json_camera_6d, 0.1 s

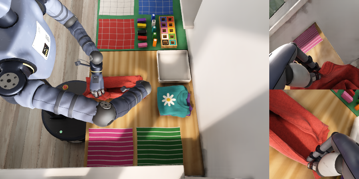R 27 27 1257, 0 60 80, -3 -80 60, 0, tips 14 40 125, 22 52 126, 3 52 126, -13 47 122, -28 49 109. L -225 28 1239, -1 60 80, 1 -80 60, 0, tips 14 -39 125, 22 -52 126, 4 -52 126, -12 -47 122, -28 -49 109. Base. Camera 1985, 1 -37 -93
{"right": {"position": [0.027, 0.027, 1.257], "rotation": [-0.999, 0.024, -0.023, -0.033, -0.803, 0.595], "gripper": 0.000, "thumb": [0.014, 0.040, 0.125], "index": [0.022, 0.052, 0.126], "middle": [0.003, 0.052, 0.126], "ring": [-0.013, 0.047, 0.122], "little": [-0.028, 0.049, 0.109]}, "left": {"position": [-0.225, 0.028, 1.239], "rotation": [-1.000, -0.018, 0.000, 0.015, -0.802, 0.597], "gripper": 0.000, "thumb": [0.014, -0.039, 0.125], "index": [0.022, -0.052, 0.126], "middle": [0.004, -0.052, 0.126], "ring": [-0.012, -0.047, 0.122], "little": [-0.028, -0.049, 0.109]}, "base": [0.000, 0.000, 0.000]}

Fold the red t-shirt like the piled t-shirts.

{"right": {"position": [0.026, 0.019, 1.262], "rotation": [-0.999, 0.023, -0.025, -0.034, -0.759, 0.650], "gripper": 0.000, "thumb": [0.019, 0.075, 0.107], "index": [0.019, 0.030, 0.116], "middle": [0.005, 0.042, 0.121], "ring": [-0.013, 0.047, 0.122], "little": [-0.028, 0.050, 0.109]}, "left": {"position": [-0.224, 0.020, 1.246], "rotation": [-1.000, 0.014, -0.013, -0.019, -0.758, 0.652], "gripper": 0.000, "thumb": [0.019, -0.074, 0.108], "index": [0.019, -0.031, 0.116], "middle": [0.005, -0.042, 0.120], "ring": [-0.012, -0.047, 0.122], "little": [-0.028, -0.050, 0.109]}, "base": [0.000, 0.000, 0.000]}
